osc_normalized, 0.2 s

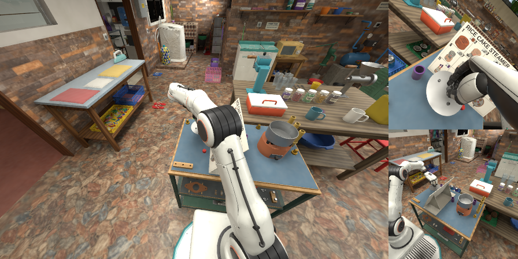R 673 197 136, 0 -5 -100, 16 -99 5, 6, tips 22 51 176, 33 81 178, 9 76 177, -14 59 81, -31 59 73. Base. Camera 23 168 730, 70 9 -71, 13 -99 0

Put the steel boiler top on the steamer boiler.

[-0.015, -0.143, 0.253, -0.066, -0.002, -0.009, 1.00, 0.000, 0.000, 0.000, 0.000, 0.000, 0.000, 0.000, 0.000, 0.000, 0.001, 0.007, -0.003, 0.000, 0.000, 0.000, 0.000, 0.000, 0.000]
